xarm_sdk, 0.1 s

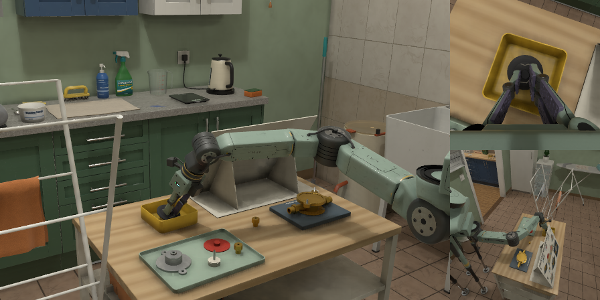R 939 102 48, 51 -3 -86, -7 -100 0, 16. Base. Camera 95 1178 681, 50 -81 -31, -85 -53 3
arm.set_servo_cartesian([938.8, 101.8, 48.0, -179.8, -30.9, -4.1])
arm.set_gripper_position(114)
base.move(0.0, 0.0, 0.0)

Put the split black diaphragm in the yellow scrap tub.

arm.set_servo_cartesian([938.1, 101.0, 40.0, -179.9, -30.9, -4.2])
arm.set_gripper_position(81)
base.move(0.1, 0.0, 0.0)
